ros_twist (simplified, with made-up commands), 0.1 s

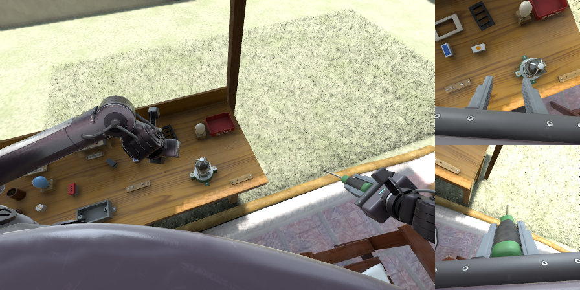R 405 -315 312, 61 18 -77, 71 -55 44, 29. L 422 238 274, 42 4 -91, 11 -99 0, 44. Base. Head 11 57. Camera 124 14 841, 53 11 -84, 20 -98 0

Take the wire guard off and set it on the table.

right_twist: {linear: {x: 0.000, y: 0.000, z: 0.000}, angular: {x: 0.00, y: 0.00, z: 0.00}}
right_gripper: {position: 0.000}
left_twist: {linear: {x: 0.000, y: 0.000, z: 0.000}, angular: {x: 0.00, y: 0.00, z: 0.00}}
left_gripper: {position: 0.044}
cmd_vel: {linear: {x: 0.113, y: -0.038}, angular: {z: -0.52}}
head: {pan: 0.00, tilt: 0.00}
